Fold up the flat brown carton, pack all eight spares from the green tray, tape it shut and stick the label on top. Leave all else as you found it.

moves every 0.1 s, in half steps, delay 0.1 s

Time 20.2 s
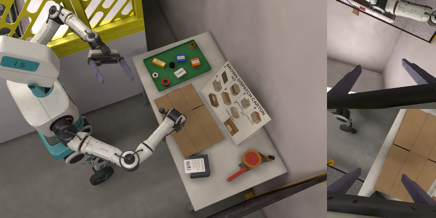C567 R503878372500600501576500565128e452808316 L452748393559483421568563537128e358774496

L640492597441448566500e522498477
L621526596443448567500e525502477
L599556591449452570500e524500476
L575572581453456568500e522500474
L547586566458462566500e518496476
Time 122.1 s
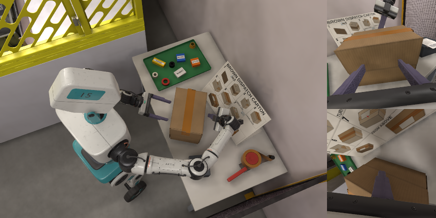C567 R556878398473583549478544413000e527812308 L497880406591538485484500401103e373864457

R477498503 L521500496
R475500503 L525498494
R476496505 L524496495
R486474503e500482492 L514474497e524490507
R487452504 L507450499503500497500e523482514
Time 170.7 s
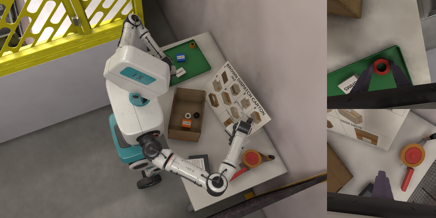C567 R583874354500600500564500423000e546800289 L492910471499600507402500483053e444816518

L501416496500498500490
L505406486500488500500
L508412474501478501500
L512420464500470503500
L515424459499466501500
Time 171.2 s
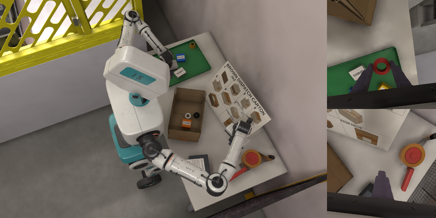C567 R583874354500600500564500423000e546800289 L493886466498600507405500468053e446809518

L516426457500464500500
L515428456500464500500e558464487
L515430456499464501500
L516432455499464501500
L518440450500464500500
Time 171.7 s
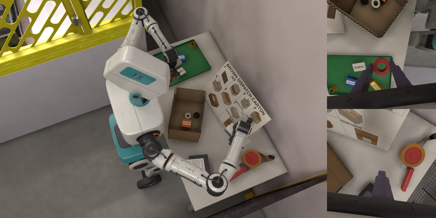C567 R583874354500600500564500423000e546800289 L498866454496600506422500437053e462800514

L519448446500464500500
L522460440499464501500
L525470435500464500500
L526480430500464500500
L527490423499464499500e564476451
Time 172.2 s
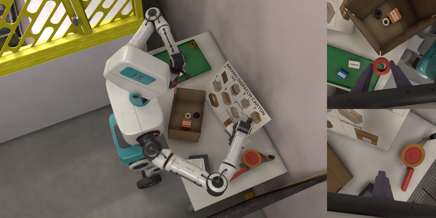C567 R583874354500600500564500423000e546800289 L504856437494600505448501414053e481792504

L529498419499464499500e564478443
L529502419499464499500e560484441
L529504419499464499500e556488437
L529504425499466499500e547490440
L516502455499480499500
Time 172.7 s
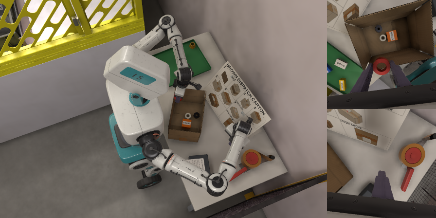C567 R583874354500600500564500423000e546800289 L512856415493600502480501402053e498787486

L505500486
hold
L499500501499500501500
hold
L500506500
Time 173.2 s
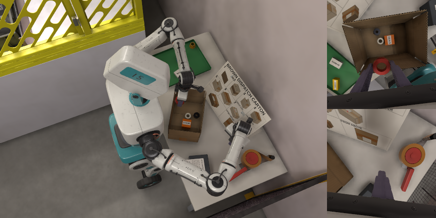C567 R583874354500600500564500423000e546800289 L513856413493600501483500402053e499787485

L501546501
L501588501
L500604500
L499606499
L499604499e510552493
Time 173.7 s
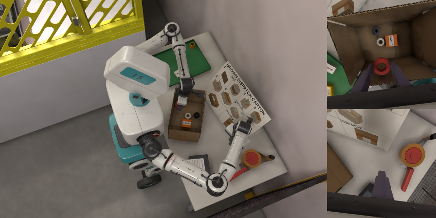C567 R583874354500600500564500423000e546800289 L513878413492600501483500402053e502800484

L500604500e510550493
L500606500
L500600500
L500568500
L500536500
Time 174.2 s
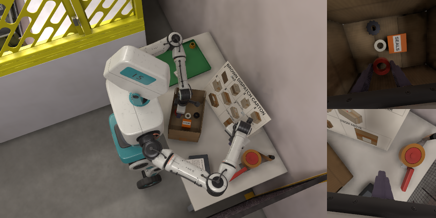C567 R583874354500600500564500423000e546800289 L513905413492600501483500402053e503814482

L500524500
L500522500
L501512501
hold
L500500500
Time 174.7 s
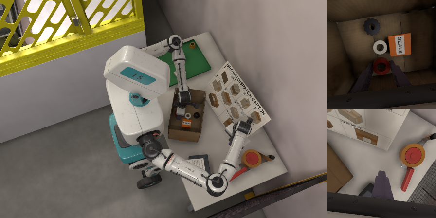C567 R583874354500600500564500423000e546800289 L513909413493600501483500402053e503817481

hold
L500500500500500500514
L500500500500500500509
hold
hold
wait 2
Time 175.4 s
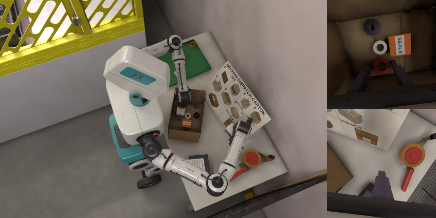C567 R583874354500600500564500423000e546800289 L513909413493600501483500402062e503817481

L500492500
L500454500
L500414500e499446513
L500398500e499434510
L500396500
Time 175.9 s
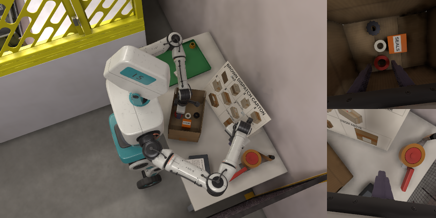C567 R583874354500600500564500423000e546800289 L513896413493600501483500402062e503807483

L500396500
L500396500
L499396501
L500398508
L502414533500508497500
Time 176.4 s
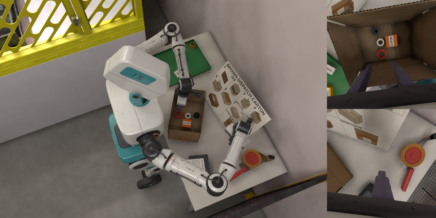C567 R583874354500600500564500423000e546800289 L513867413493600501483500402062e500792486

L504434562499516496500e448468553
L504462588497520494500
L505486600499524493500
L505500603499526493500
L508506603497526492505
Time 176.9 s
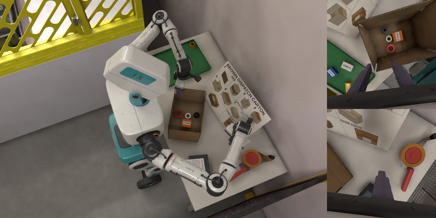C567 R583874354500600500564500423000e546800289 L514855434500600499465499406062e480792505

L507516602497526492500
L504528599497526492509
L505542592497526492500e410532535
L505554586497526492515e413528527
L504564579496526493500
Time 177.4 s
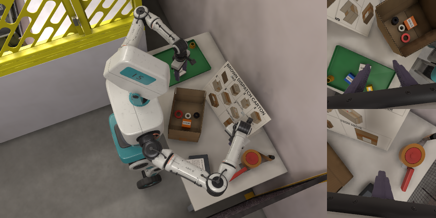C567 R583874354500600500564500423000e546800289 L515863461507600494443499418078e453801517

L504570573496526493507
L505572572496526493500
L505572572496524493507
L504572571494524492500
L504566568494524492500
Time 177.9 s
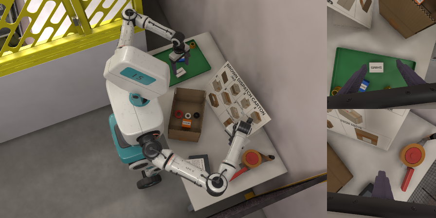C567 R583874354500600500564500423000e546800289 L516883482510598486425499434092e439808518

L501540542499514496500
L500512514501504499500
hold
hold
hold
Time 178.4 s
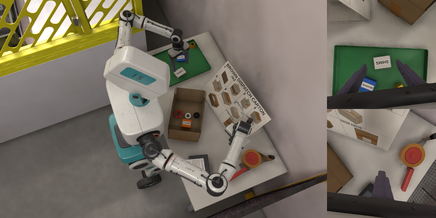C567 R583874354500600500564500423000e546800289 L517890489512598483419500441092e437810518

hold
L500536497
L499570496
L499572499e516514498
L500556500e516508498
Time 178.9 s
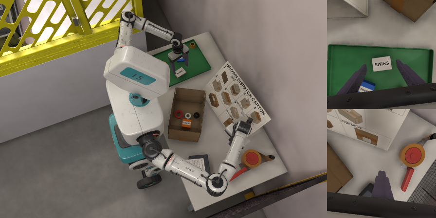C567 R583874354500600500564500423000e546800289 L516901489512598483419499441092e439812518

L500546500
L499542499
L500526500
L500508500
hold
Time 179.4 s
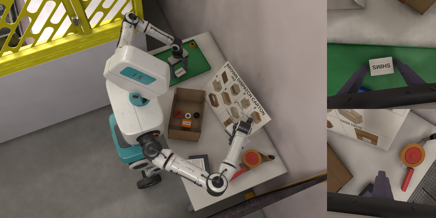C567 R583874354500600500564500423000e546800289 L516910489512598483419500441092e442814518

L500498500500500500460
L500500500500500500460
L500500500500500500460
L500500500
L500500500500500500460
L500500500500500500460
L500492500500500500490
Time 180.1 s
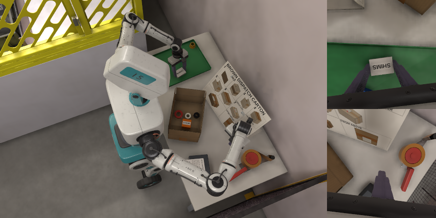C567 R583874354500600500564500423000e546800289 L516910489512598483419500441069e442814518

L501454499500500500490
L501416493500502500490
L500402477500506500500
L499408458500512500500
L501416442500516500500
